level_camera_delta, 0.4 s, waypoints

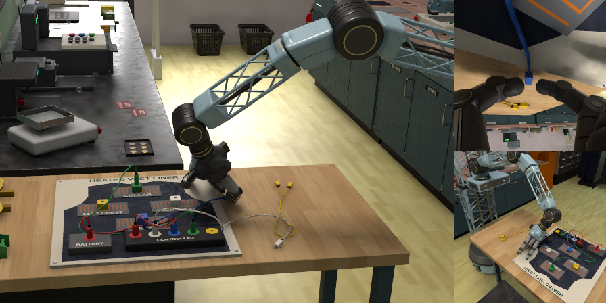R 28 823 1797, 37 84 39, -62 -9 78, 15, tips 0 -21 158, 30 124 157, 0 18 160, -30 124 157. Base. Camera 1701, 1 36 93, 100 -4 0

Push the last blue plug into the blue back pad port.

R500515500500500500501t500500500i500500501m500500500r500500500 B500500500
